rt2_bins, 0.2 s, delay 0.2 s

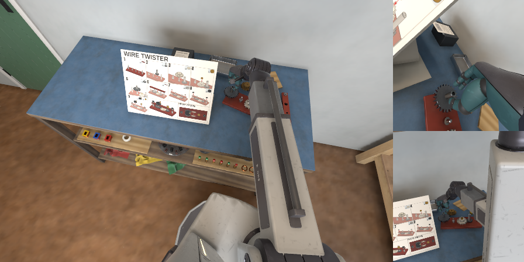R 614 409 952, 0 0 -100, 62 79 0, 28, tips 15 25 123, 23 67 123, 6 67 123, -9 31 78, -18 32 70. Base. Head 34 63. Camera 6 208 1663, 37 26 -89, 57 -82 0

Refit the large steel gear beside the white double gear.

0 128 127 122 128 128 128 188 128 128 128 128 128 128 128 128 128 128 128 128 128 128 128 128 128 128 128 128
